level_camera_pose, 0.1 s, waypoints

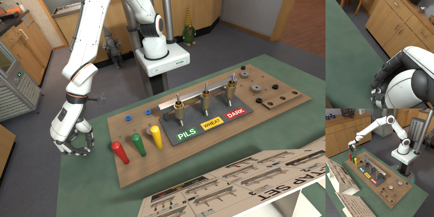R -369 484 320, 0 100 0, -68 0 -73, 8, tips 22 51 176, 34 80 178, 9 82 178, -14 58 87, -31 57 79. Base. Camera 518, -10 70 71, 99 14 0
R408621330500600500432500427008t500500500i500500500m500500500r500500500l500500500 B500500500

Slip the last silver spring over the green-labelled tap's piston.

R414616331499600500433500426000t499505499i500499500m500498499r500500501l501500500 B500501500
